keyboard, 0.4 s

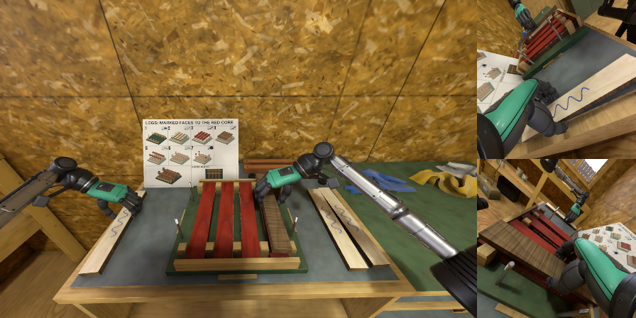R 103 391 371, -21 98 -1, -98 -21 -6, 42, tips 15 19 124, 21 75 125, 4 76 125, -13 76 122, -28 71 110. L -401 456 375, 5 100 1, -99 5 -10, 56, tips 15 -11 124, 21 -82 125, 4 -82 125, -12 -83 122, -27 -84 109. Base. Head 0 26. Camera 871, 0 52 85, 100 0 0

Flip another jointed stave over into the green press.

R> d4 f7 i1 l5 x15 L> f3 x1
